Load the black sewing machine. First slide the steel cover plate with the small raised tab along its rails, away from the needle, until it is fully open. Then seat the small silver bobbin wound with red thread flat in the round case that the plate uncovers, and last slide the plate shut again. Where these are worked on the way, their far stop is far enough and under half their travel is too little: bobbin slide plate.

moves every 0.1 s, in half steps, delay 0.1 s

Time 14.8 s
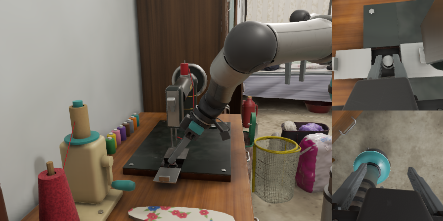C515 R623552520501600500584499554080e687505537 L500592442444582512521500598020e536507377

hold
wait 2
L498502501
L498504501
L499506498
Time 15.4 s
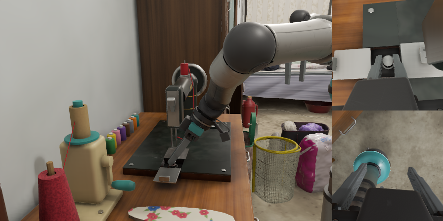C515 R623552520501600500584499554080e687505537 L500593443444582512521500598020e536508377

L499508498
L500510500
L500500500
hold
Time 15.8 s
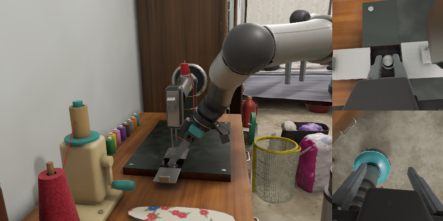C515 R623551520501600500584499554080e687505537 L500594442444582512521500598020e535508378

hold
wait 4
L503500501
L505498502
L505500502
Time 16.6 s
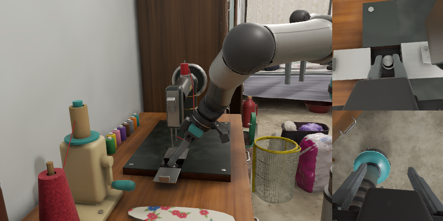C515 R623552520501600500584499554080e687505537 L500594442444582512521500598020e535508377

L502502499
L500506500
L500506500
L500506500
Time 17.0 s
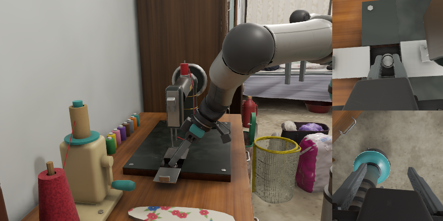C515 R623551520501600500584499554080e687505537 L500594442444582512521500598020e535508378

L499506498
L500506500
L500506500
L500500500
